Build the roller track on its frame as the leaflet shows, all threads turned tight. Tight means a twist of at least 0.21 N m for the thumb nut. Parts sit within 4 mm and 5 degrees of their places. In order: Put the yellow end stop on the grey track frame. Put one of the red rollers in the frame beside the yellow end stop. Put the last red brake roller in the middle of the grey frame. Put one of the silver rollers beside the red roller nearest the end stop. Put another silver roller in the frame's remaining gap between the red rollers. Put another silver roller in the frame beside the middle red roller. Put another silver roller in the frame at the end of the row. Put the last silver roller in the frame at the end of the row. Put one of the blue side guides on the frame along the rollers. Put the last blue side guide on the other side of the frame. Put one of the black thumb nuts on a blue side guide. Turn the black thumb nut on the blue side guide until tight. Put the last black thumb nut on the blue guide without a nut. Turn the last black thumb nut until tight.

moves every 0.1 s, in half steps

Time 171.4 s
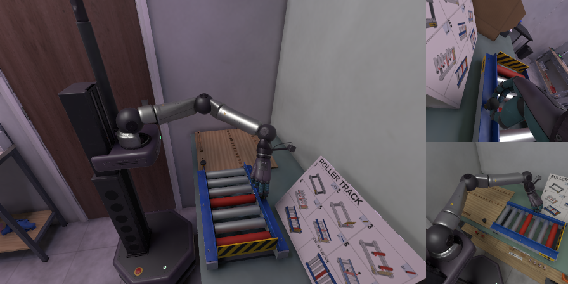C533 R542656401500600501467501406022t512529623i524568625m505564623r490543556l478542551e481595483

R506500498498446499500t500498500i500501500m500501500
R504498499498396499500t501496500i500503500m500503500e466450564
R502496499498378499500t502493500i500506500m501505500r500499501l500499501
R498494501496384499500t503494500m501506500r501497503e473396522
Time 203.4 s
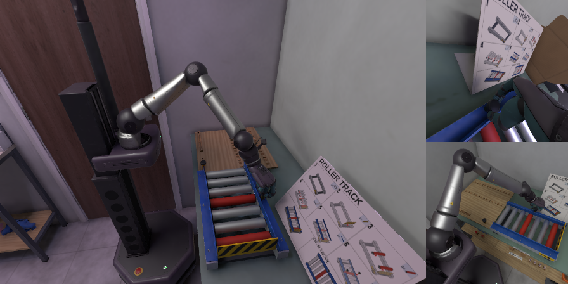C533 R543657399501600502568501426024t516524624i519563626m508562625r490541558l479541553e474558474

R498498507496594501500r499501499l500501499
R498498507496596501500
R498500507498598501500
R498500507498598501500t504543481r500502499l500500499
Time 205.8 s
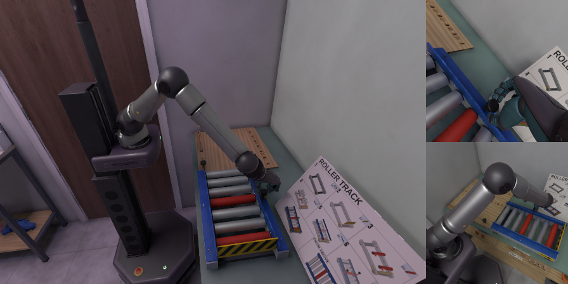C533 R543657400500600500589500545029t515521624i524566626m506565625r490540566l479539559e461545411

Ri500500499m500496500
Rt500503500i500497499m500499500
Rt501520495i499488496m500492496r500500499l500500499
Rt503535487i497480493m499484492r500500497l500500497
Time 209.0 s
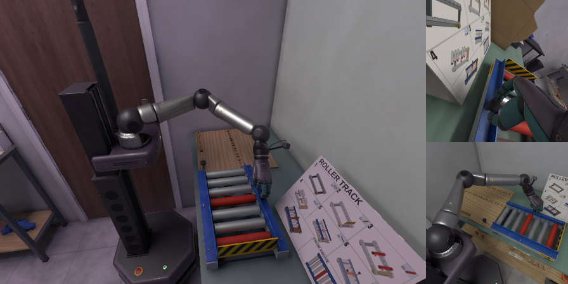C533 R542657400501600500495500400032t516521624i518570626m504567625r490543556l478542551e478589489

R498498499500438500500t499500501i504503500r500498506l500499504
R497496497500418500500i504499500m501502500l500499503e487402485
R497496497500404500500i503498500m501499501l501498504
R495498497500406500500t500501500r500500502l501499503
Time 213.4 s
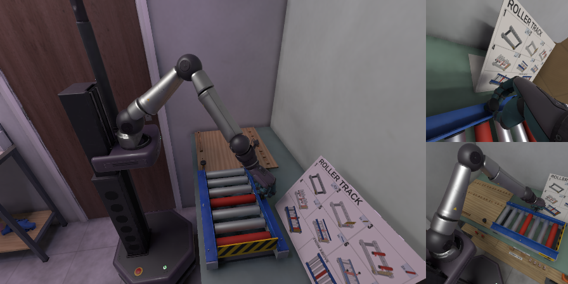C533 R542657399500600499584499445020t505529623i524566626m505561625r490543556l478542551e470543453

R509460516t501497499i499504499m500503499
R503474510t504492500i500509499m500510499r500499502l500499501
R501486502t506493501i500505500m501510500r501497503l501497503
Rt507496502m501507501r500498506l501498505
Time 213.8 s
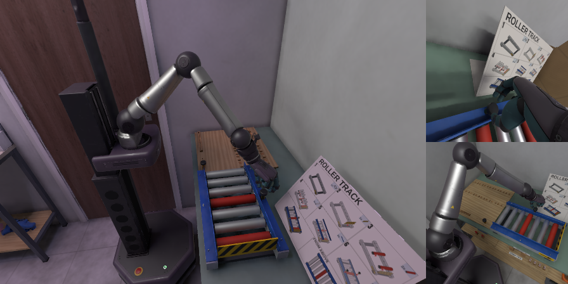C533 R544652402502600499584498446035t509522622i523572625m505570624r490541558l478540552e468542456

Rr500499504
Rt503500501l500500502
Rt502500501r500500502l500500502
R498498499
Rr500500502l501500502
Rr500500502l501500502
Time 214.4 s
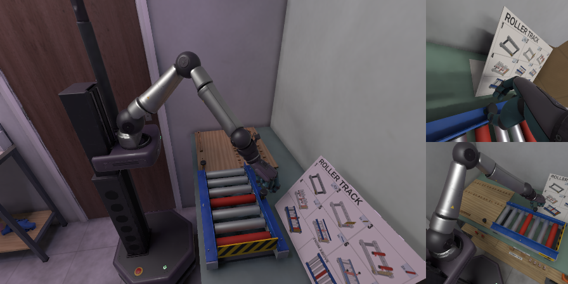C533 R544652401501600499584498446037t514521625i523572625m506572625r490540564l479539558e468542457

Rr500500502
Rr500500502l500500501
Rl500500501
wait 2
R493504498501476502500
R490508495501452504500e471466365
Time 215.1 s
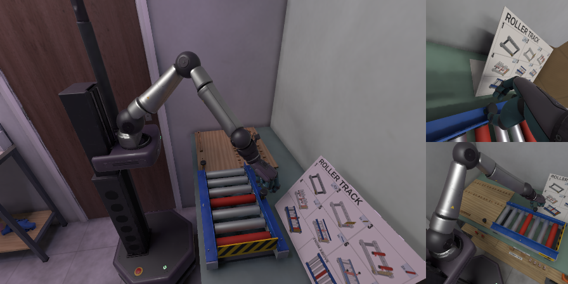C533 R544652402501600499586499449037t514521625i523572625m506572625r490540566l479539560e468541454

R488506489503430503500e457468323
R493502490502408501500e454488320
R496500495501388498500e464512340
R499498498501370496500
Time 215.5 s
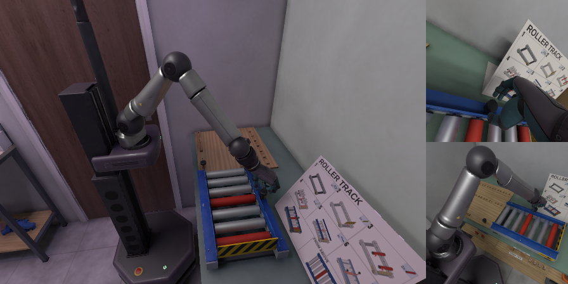C533 R542654400498600500600502493037t514521625i523572625m506572625r490540566l479539560e461538427

R500502500501360496500
R498504501501354498500
R496508499502354499500
R493508498502352501500
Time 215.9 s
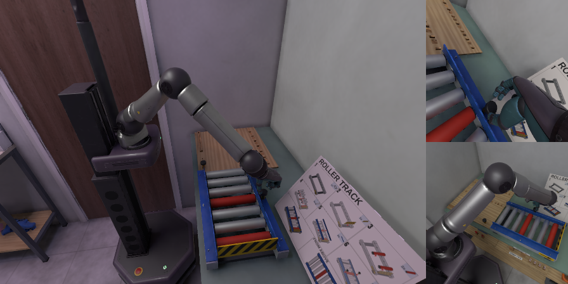C533 R543654401500600499574500567037t514521625i523572625m506572625r490540566l479539560e463548411

R493508498501356502500
R491510496501390502500
R491514498501436502500t501505500i501497500m500496500
Rt501506500i501495500m500495500
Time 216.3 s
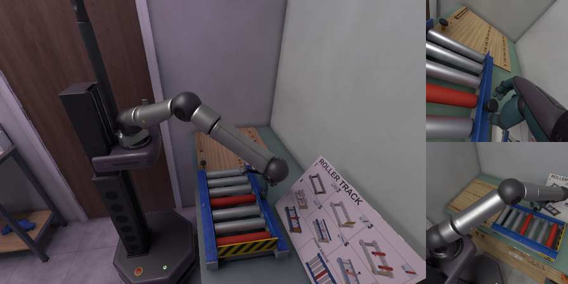C533 R543656400500600500517500598034t515522625i523571625m506571625r490540566l479539560e471565407

R496506501t500506500i500495500m500495500
Rt500501500i500495500m500495500
Rt500502500i500499500m501500500
Rt501516496i499494499m500494498r500500499l500500499
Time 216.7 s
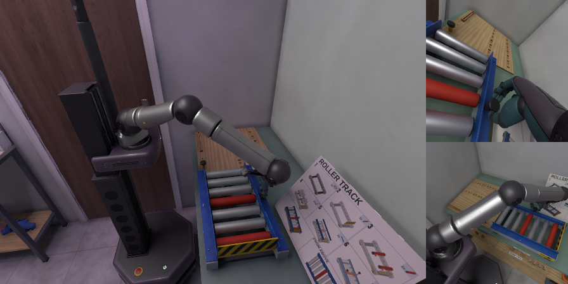C533 R542657400500600500514500599028t515524625i524567626m506567626r490540566l479539560e471567406

Rt503533488i498487495m500487494r500500497l501500497
Rt506545478i497479492m499480490
Rt505543479r500500497l501501497
Rt505543479i497479492m499480491r500500497
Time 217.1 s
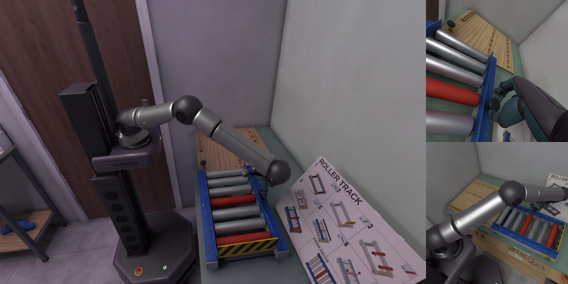C533 R542657400500600500514500599023t515528624i524566625m506566625r490540563l479539556e471567406

Rl500500498
Rm499479491r500500497l500500498
hold
Rr500501497l500501498
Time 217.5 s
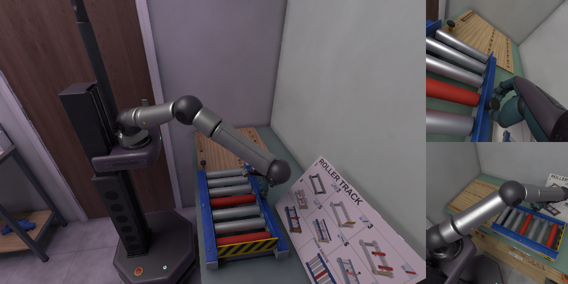C533 R542657400500600500514500599023t515528624i525565625m507566625r490540559l479540554e471567406

hold
hold
Rt506543478m498479490r500501498l500501498
hold
hold
Rr499502499
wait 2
R497498503500514500500
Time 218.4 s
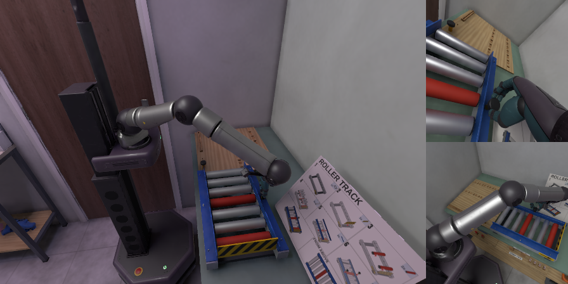C533 R542657400500600500514500599023t515528624i525566625m507566625r490543555l478542551e471567406

R497498503500530500500e489470505
R497498503500542500500
R497498503500546500500
R499498502500548500500
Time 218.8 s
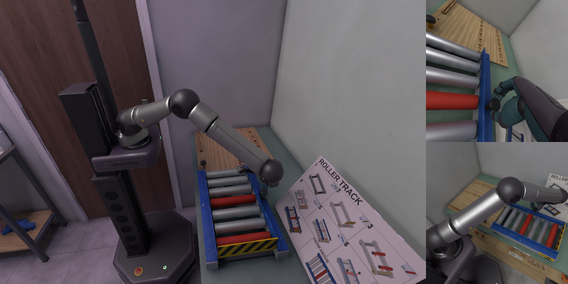C533 R542657400499600500535500594023t511528624i525564625m508567625r490543555l478542551e469562407

R499498502499546498500t511543479
R501498502499534498500
R501498502499520498500t516543478i495481493m497477489
hold
